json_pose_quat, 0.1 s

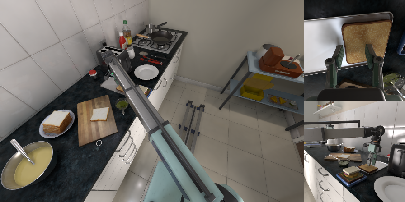R 543 710 36, 0 -17 -99, -3 -99 17, 46. Base. Camera 24 201 669, 57 25 -78, 41 -91 0
{"arm": {"position": [0.543, 0.710, 0.036], "rotation": [0.086, 0.996, -0.013, -0.001], "gripper": 0.046}, "base": [0.000, 0.000, 0.000]}

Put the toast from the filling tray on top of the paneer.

{"arm": {"position": [0.543, 0.702, 0.028], "rotation": [0.094, 0.996, -0.012, -0.002]}}
